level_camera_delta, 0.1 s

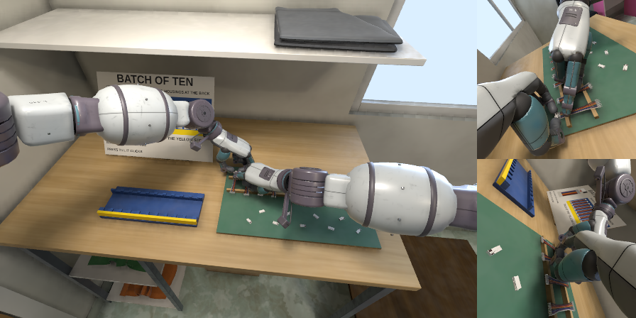R 66 610 476, 4 90 44, -82 -23 53, 0, tips 44 96 117, 40 137 150, 7 49 80. L -8 611 536, 0 100 -4, -100 -1 -5, 3, tips 24 -41 133, 27 -73 135, 9 -55 82. Base. Head 0 46. Camera 630, 0 71 70, 100 0 0

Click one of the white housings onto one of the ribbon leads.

R504512499497500494500t500500500i503479506m500500500 L502501501500500500498t500498499i500503499m500500500 B500500500
